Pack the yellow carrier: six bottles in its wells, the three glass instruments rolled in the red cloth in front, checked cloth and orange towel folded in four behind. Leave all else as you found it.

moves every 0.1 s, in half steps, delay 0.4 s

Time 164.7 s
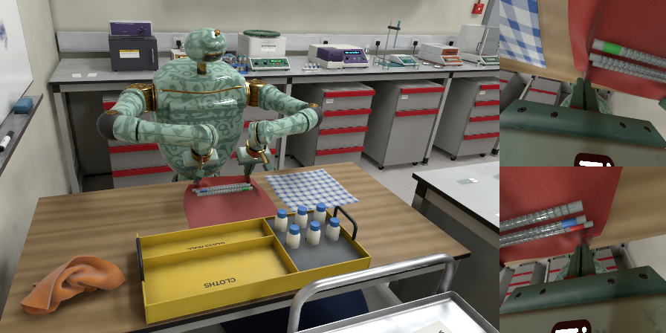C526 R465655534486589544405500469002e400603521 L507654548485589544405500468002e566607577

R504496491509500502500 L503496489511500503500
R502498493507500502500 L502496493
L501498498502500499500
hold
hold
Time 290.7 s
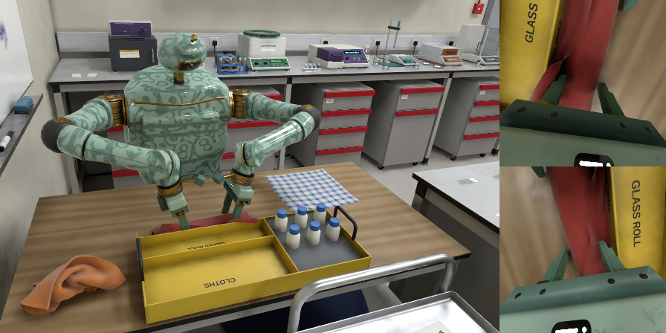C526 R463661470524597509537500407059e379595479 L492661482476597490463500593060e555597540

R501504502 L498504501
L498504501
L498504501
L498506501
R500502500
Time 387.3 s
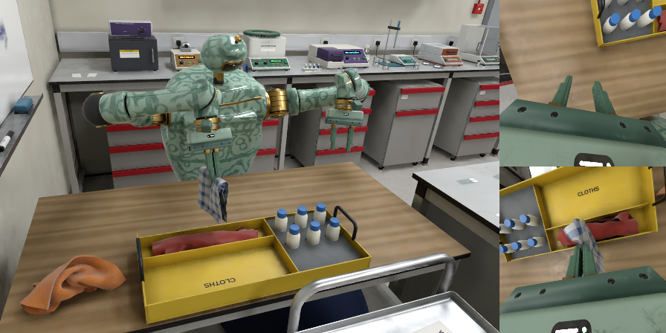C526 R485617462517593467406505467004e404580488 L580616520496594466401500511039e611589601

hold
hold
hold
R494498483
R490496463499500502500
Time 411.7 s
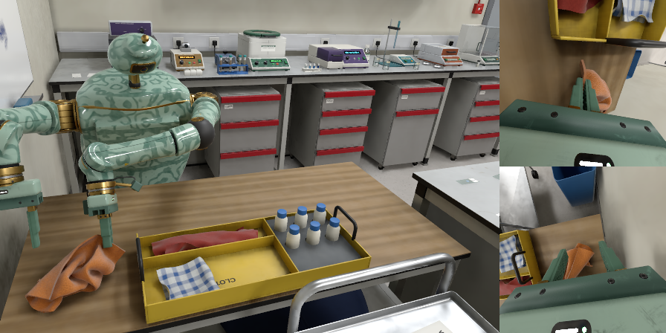C526 R394620390513593465406501466059e339584463 L418650434516587453510452413003e470598499

L487494553508502500500
L489496546508502500500
L492498539506502500500
L493498529506502500500
L495498520504502501500
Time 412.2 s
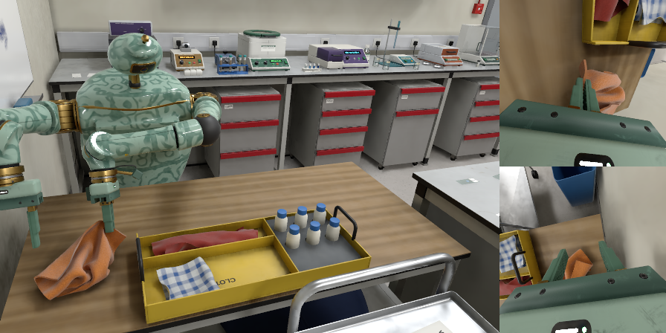C526 R394620390513593465406501466059e339584463 L415649449514591460508459409003e474595500

L497498511
hold
hold
hold
B497505500
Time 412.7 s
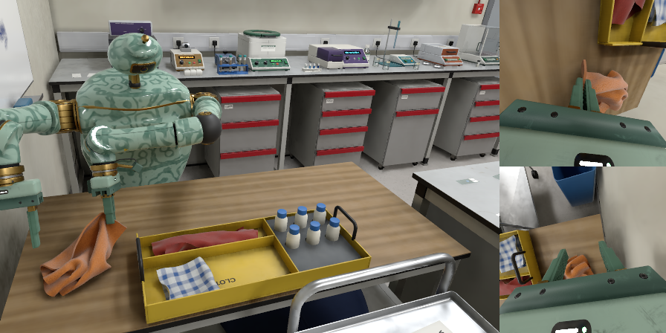C526 R394620390513593465406500466059e339584463 L413649456513592464506463407003e475594500

B490514501
B482524501
B476533501
B471541502
B468545502
B466547502
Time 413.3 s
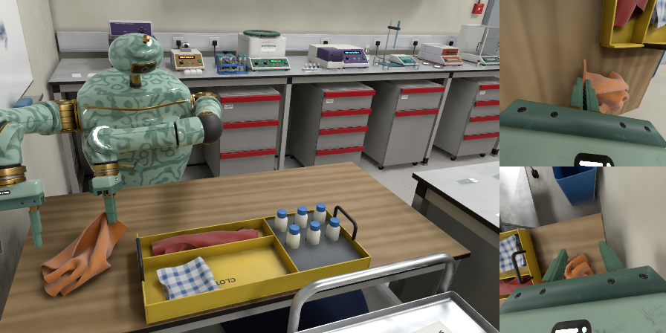C526 R395621391513593465406501466059e341584465 L414649458513593465506464407003e477594503

B466547502
L499498502 B468545502
B472539502
B478531502
B484522501
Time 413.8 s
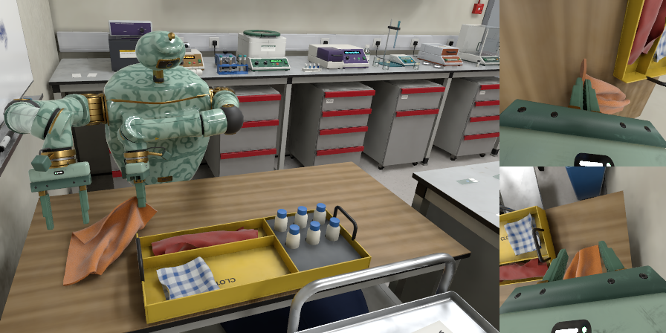C526 R412620413513593465406500465059e357584486 L431649480513593464507463407003e492594525

B492512500
hold
hold
hold
hold
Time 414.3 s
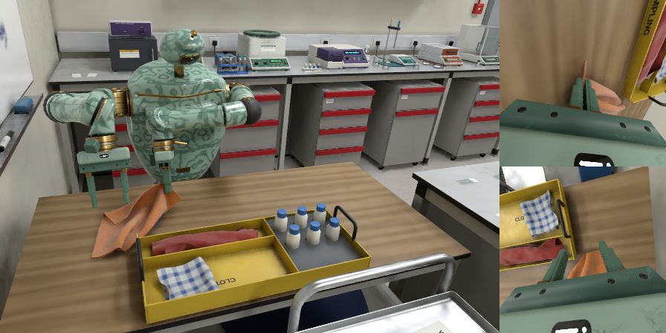C526 R427620433513593465406500465059e371584505 L445649500513592464508463407003e506594544

hold
hold
hold
hold
R488500518
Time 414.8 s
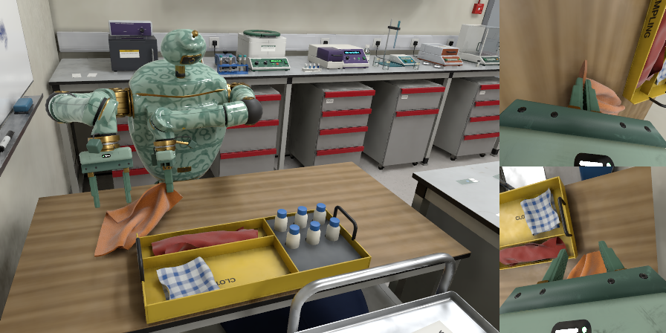C526 R427620433514593465406500465059e371584505 L445649501513593464507463407003e507594545

R476504533502500501497
R463506549507500502500
R457508559509500502500
R453510564507500502500
R451510565507502504496
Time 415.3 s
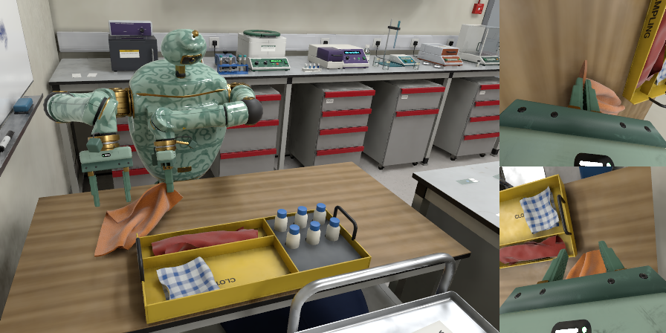C526 R426620435513593465406500465059e370584506 L445649500513593464507463407003e507594545

R452510562509502504500
R456510561509500504500
R460510554507500502500
R467506546505500503500
R474504534505500503500
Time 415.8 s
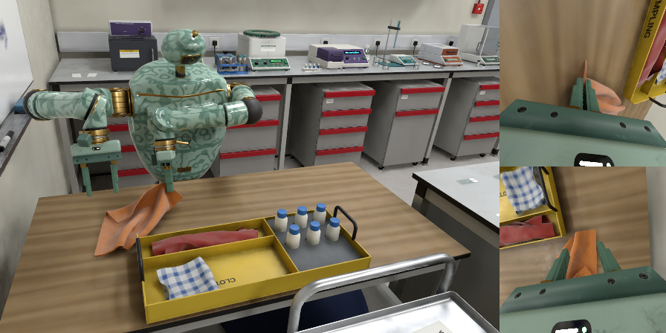C526 R414623450511595470406500465052e353585511 L445649501513593464507463407003e507594545

R483502523
R491502513
hold
hold
hold
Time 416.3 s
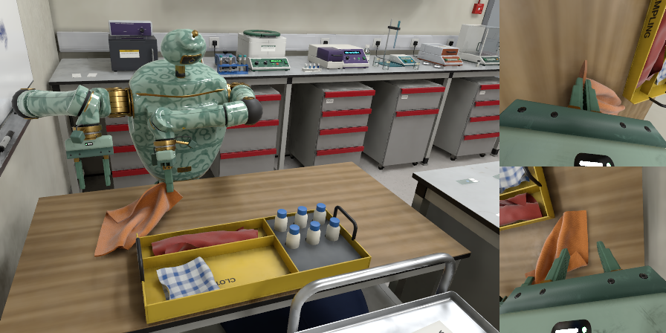C526 R405625462509596475406500465052e341587516 L445649501513593464507463407003e507594545

R503504505502508499497
R505510511504516499500
R508516514506522498500
R508520516508528498500
R509522518508530498500
R509522518508530500500
